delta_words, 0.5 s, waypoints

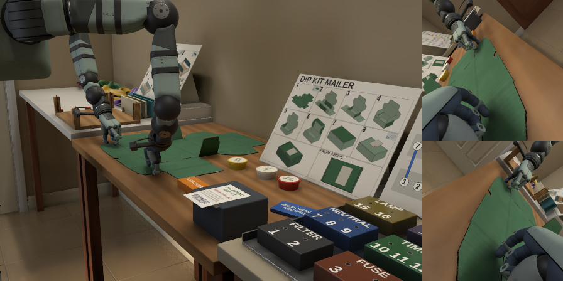R -172 396 1196, -4 99 13, -37 -13 92, 30, tips 12 10 91, 13 68 92, 6 37 62, -9 34 55. L -351 396 1476, 8 99 -10, -66 13 74, 29, tips 13 -10 91, 13 -68 91, 5 -37 62, -9 -33 55. Base. Camera 1198, 0 25 97, 100 0 0

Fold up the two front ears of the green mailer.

R left 8 up 19 away 11 tipnear 13 tipright 5 close 11t504501499i500500500m500500499r500500500 L right 7 up 20 near 9 tipaway 10 tipleft 9 close 12t501498498i500500500m500500500r500500500 B500500500
